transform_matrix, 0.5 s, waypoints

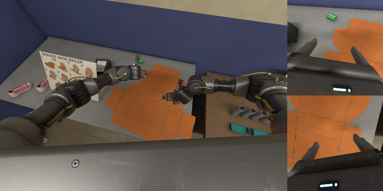R 488 -207 122, 41 4 -91, 0 -100 -4, 110. L 687 6 174, 67 -10 -73, -34 -92 -20, 110. Base. Camera 116 -4 843, 48 -2 -87, -5 -100 0
right matrix: 0.914 0.005 0.407 0.488 -0.013 -0.999 0.041 -0.207 0.406 -0.042 -0.913 0.122; gripper: 0.110
left matrix: 0.654 -0.344 0.674 0.687 -0.385 -0.918 -0.095 0.006 0.651 -0.197 -0.733 0.174; gripper: 0.110
base: 0.000 0.000 0.000

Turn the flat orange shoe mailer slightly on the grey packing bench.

right matrix: 0.914 0.005 0.406 0.488 -0.013 -0.999 0.041 -0.207 0.406 -0.042 -0.913 0.122
left matrix: 0.696 -0.462 0.550 0.653 -0.392 -0.886 -0.247 0.015 0.601 -0.044 -0.798 0.121
